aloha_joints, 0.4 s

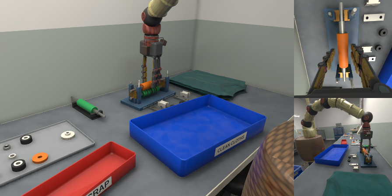R joints 12 54 18 49 0 58 -112, 800 -164 89, 0 0 -100, -98 -18 0, 50. Torso joints 245. Base. Camera 28 470 434, 72 -58 -39, -62 -79 2
[0.213, 0.945, 0.321, 0.860, 0.004, 1.009, -1.963, 0.38, 0.245, 0.000, 0.000, 0.000]

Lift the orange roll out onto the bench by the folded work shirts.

[0.213, 0.952, 0.324, 0.857, 0.004, 1.002, -1.964, 0.15, 0.246, 0.000, 0.000, 0.000]
